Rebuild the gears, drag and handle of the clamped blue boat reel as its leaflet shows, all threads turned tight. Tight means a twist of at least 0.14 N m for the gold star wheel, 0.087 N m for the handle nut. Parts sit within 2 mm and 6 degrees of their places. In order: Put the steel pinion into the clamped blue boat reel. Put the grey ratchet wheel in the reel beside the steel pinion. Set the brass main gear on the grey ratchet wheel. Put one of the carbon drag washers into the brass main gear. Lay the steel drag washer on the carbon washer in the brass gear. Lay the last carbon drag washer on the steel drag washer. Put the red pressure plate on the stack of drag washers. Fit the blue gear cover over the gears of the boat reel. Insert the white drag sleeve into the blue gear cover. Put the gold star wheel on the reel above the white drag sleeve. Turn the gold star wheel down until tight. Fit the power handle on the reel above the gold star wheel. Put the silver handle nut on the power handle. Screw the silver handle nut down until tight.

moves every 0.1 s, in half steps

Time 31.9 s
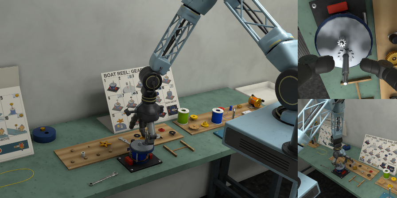C523 R513706621500600500466500594041t500467658i530616664m500531660r470616663e571539626

R502426504500504500500i500510493r500507495e544452491
R499426521499512499500m500504503r500507495e548458495
R497436544497520500500
R494466574497534500500t500499501i500502498
R494496598499546499500t500499501
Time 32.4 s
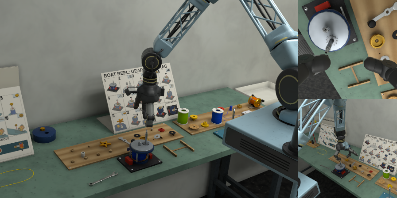C523 R512691633500600500486500599052t500461661i530624658m500537664r470625657e582530626

R494516606500550500500e503532530
R494528601500546500500e494536527
R497542579500536500500
R498556555503526500500
R498568528503514500500
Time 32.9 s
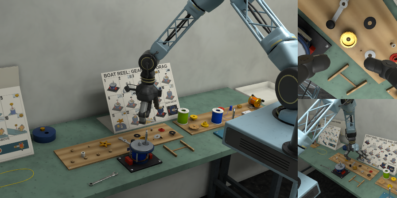C523 R511702654501600499520501598053t500461661i530625657m500537664r470625657e581541635

R499572510
R499572501501502501500
R500570500e466544507
R501558499e470536503
R501544499
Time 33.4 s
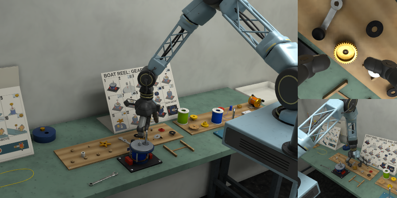C523 R511720655500600499522501598053t500461661i530624657m500537664r470625657e574554638

R500524500
hold
R500498500
hold
R501500499
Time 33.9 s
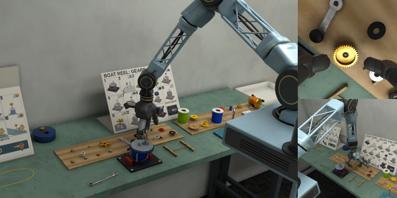C523 R511722655500600500521500598053t500461661i530624657m500537664r470625657e573556639

R501510496
R503518494
R501522496
R501522499
R500520500
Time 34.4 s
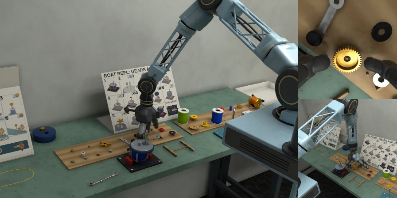C523 R511727654500600500522500598053t500461661i530624657m500537664r470625657e571559639

R500518500t500502497m500498497
Rt500506496m500495496
hold
R499500499m500496499
Rm500495500
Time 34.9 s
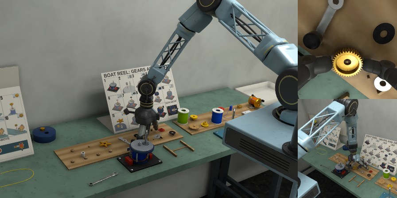C523 R511728654500600500522500598043t500466657i530624657m500532660r470625657e570561640

R500500500t500496503m500499500
Rt500498503i500498502m500497499r500499501
Rt500501501i500494505m500495497r500495504
R500498500t500503500i500493506m500494498r500492506
R500480500t500504497i500492506m500494498r500493506
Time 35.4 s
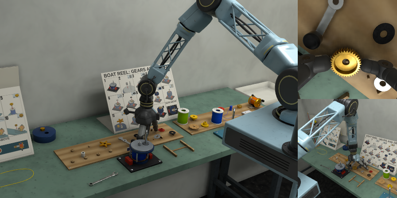C523 R511728654500600500521500598042t500464660i530619661m500529659r470618662e570561640

R500458500t500504497i500492506r500492506e510466490
R500438500t500504497i500492506r500492506
R500426500i500492505r500492506
R501420499500498500500i500492505r500492505
R501420493500496500500i500492505r500492505e529444483
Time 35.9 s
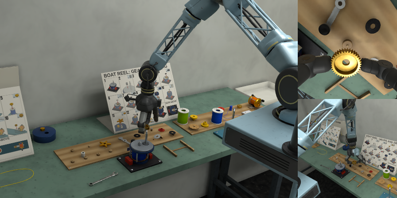C523 R511712654500600500521500598041t500465658i530608669m500529659r470609669e576549637

R501426479499490499500i500492505r500495503e523446478
R500430462499482499500t500505499i500492505m500492498r500495503
R502440439500472500500i500492504r500496502
R501446419500462500500
R501456405499456499500
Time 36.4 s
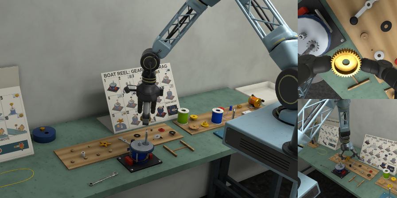C523 R511694641500600501500499600040t500465658i530597675m500528660r470601674e582534629

R501464405499456499500i500497501r500497501e503462467
R502480412499460499500e493474472
R501496425499464499500r500497501e489488482
R501516455499478499500r500496501e483506495
R499528483e482516505
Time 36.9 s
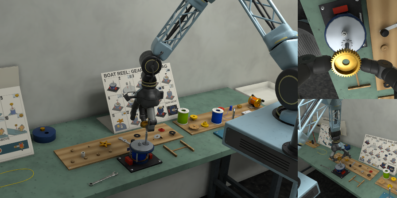C523 R512691620500600501467500594040t500465658i530594676m500528660r470596675e579528623

R500522497499498501500e490514507
R500508500499500501500e497506503
hold
hold
R506506505
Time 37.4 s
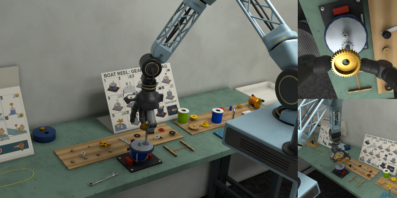C523 R512694620500600500466500594040t500465658i530594676m500528660r470594676e578530623

R510514510
R507520507
R503524503
R500528500
R500532500
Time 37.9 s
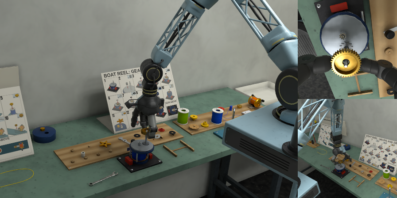C523 R513700621500600500466500594040t500465658i530594676m500528660r470594676e576533625

R500540500
R500548500
R500546500e467528500
R500538500t500504499m500494497
R500520500t500501500m500498500
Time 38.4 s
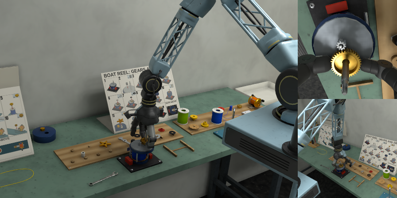C523 R513712621500600499466501594040t500465658i530594676m500528660r470594676e569541627

Rt500500501m500501500
R501498501t500499501
Rt500499502m500501500
R500500500t500499503m500501500
Ri500502499m500502500r500502499
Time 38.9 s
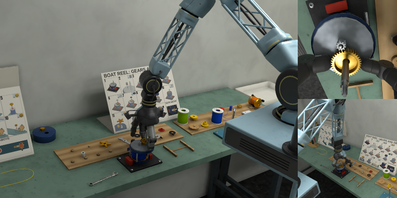C523 R513712621500600500466500594043t500464660i530594676m500530660r470594676e569541627

Rt500498503m500502500
Rt500498502
hold
Rt500498500
Rt500499499
Rt500500497
Rt500499498
